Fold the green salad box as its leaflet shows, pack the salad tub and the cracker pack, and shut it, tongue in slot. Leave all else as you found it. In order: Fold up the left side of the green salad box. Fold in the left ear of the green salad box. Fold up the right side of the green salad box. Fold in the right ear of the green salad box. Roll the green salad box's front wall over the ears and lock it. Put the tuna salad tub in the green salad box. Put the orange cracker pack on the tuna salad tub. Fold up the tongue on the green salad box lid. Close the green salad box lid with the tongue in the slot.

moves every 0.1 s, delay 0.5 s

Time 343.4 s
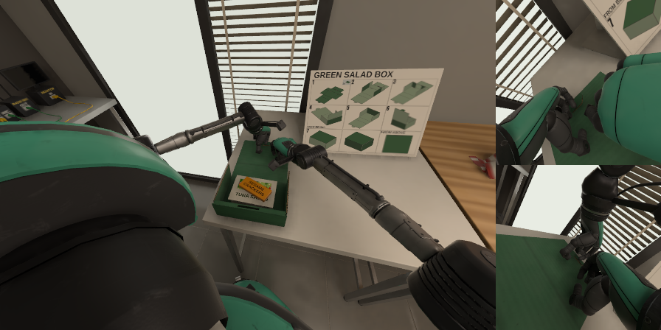C546 R519614366488593535469463588003t518533603i519558607m506543574r490540566l478539560e561562250 L507615380496600492459491409029t516485608i516425608m506457574r490460566l479461560e426564319 E541542

Li499496501
Li499496501
hold
L501499506i499496502
L502495510
L503493516
L504495519
L505499522i500501499
L505503523i501502499
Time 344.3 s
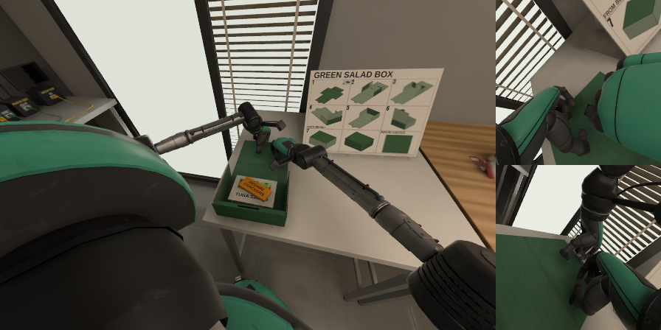C546 R519614366488593535469463587003t518533603i519558607m506543574r490540566l478539560e561562250 L507615381496600491459491409031t516485608i516421609m507457574r490460566l479461560e426564319 E541542

L504504517
Rt501493503
Li500501500
hold
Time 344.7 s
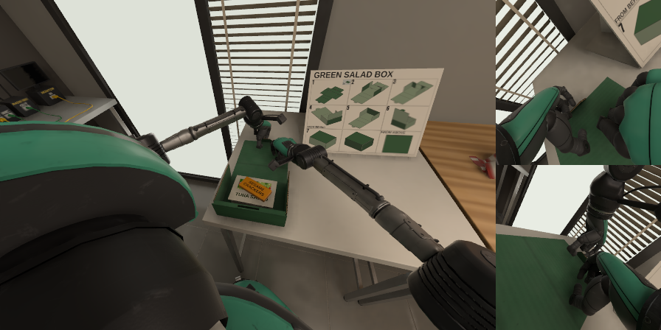C546 R519614366488593535469463588003t518533603i519558607m506543574r490540566l478539560e561562250 L509612387496599491459490410032t516485608i515419610m507457574r490460566l479461560e431565321 E541542

hold
hold
hold
hold
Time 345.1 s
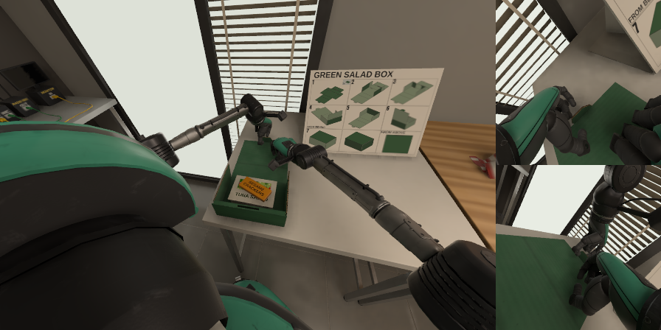C546 R519614366488593535469463588003t518533603i519558607m506543574r490540566l478539560e561562250 L510613391496600491459490409031t516485608i516421609m507457574r490460566l479461560e434565322 E541542

hold
hold
hold
hold
hold
hold
hold
hold
Rt500493502
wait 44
R501500501500500500500
R502497500501500500500
R504492499
R506483495t499504501
R507473492502499500500t499507500e523490495
R510467483503496500500t500508499e536485489
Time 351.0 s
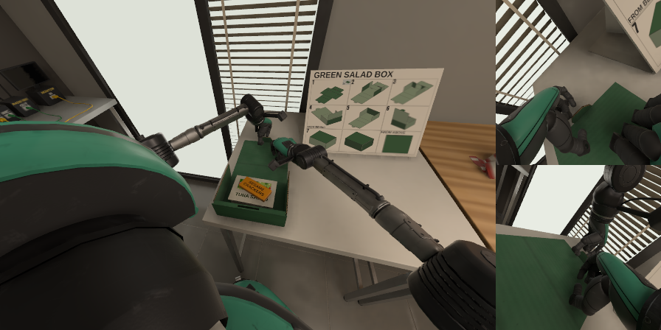C546 R519614366488593534469463588003t518533603i519558607m506543574r490540566l478539560e561562250 L510613391496600491459490409031t516485608i516421609m507457574r490460566l479461560e434565322 E541542

R513463473504494500500t500505499e545485481
R516460467505493499500e546487475
R514461465505493499500t500501501e541488474
R500473461505492499500
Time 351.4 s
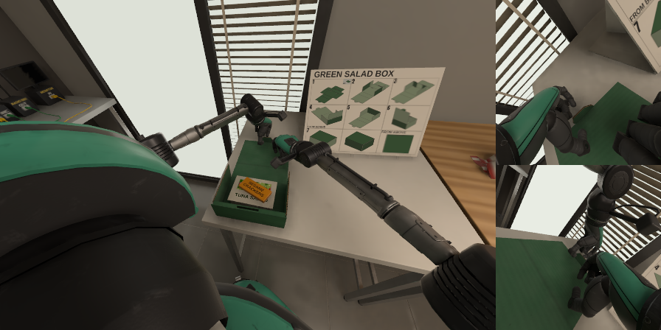C546 R521609364488593535469463587007t518529606i519558607m506543574r490540566l478539560e564562248 L510613391496600491459490409031t516485608i516421609m507457574r490460566l479461560e434565321 E541542

R484486456505491499500t500500501
R475494453505491498500e515518473
R473494453506491499500
R473495452506491499500
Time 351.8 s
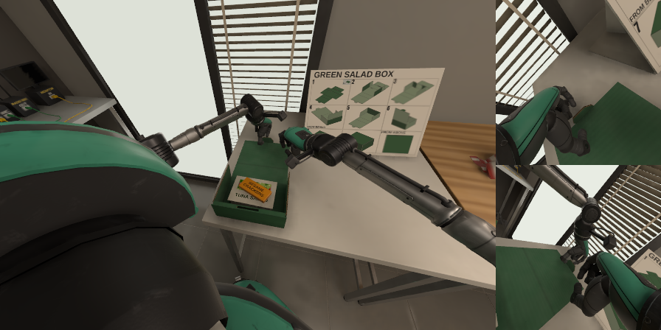C546 R527593352486590541461457581000t518536605i519558607m506543574r490540566l478539560e584556239 L510613391496600491459490409031t516485608i516421609m507457574r490460566l479461560e434565321 E541542

R473495452506491499500
R473495452505491498500
R474497454505491498500
R479505461503494499500
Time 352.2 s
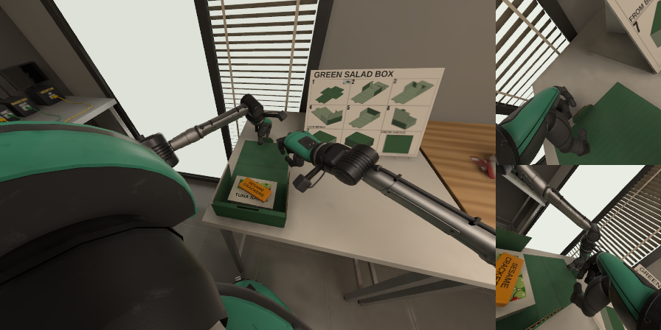C546 R519588334482587546451451572000t518536606i519558607m506543574r490540566l478539560e592561228 L510613391496600491459490409031t516485608i516421609m507457574r490460566l479461560e434565321 E541542

R484514469502497500500
R487519475
R489519478
R492513486
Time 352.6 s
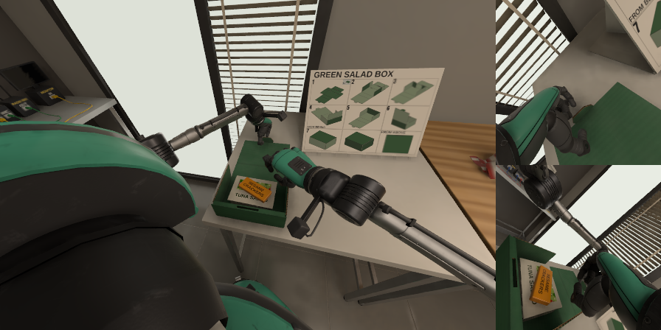C546 R508586315479583551441447561000t518536606i519558607m506543574r490540566l478539560e595567219 L510613391496600491459490409031t516485608i516421609m507457574r490460566l479461560e434565321 E541542

hold
hold
hold
hold
